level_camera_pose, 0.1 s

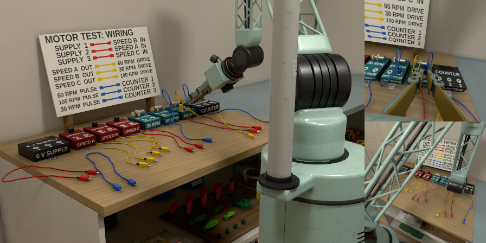R 38 407 1781, -57 58 59, 72 0 70, 12. Camera 489, -1 27 96, 100 2 0
R509602695443558559572500570012

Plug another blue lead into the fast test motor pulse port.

R509604695443558559572500570000
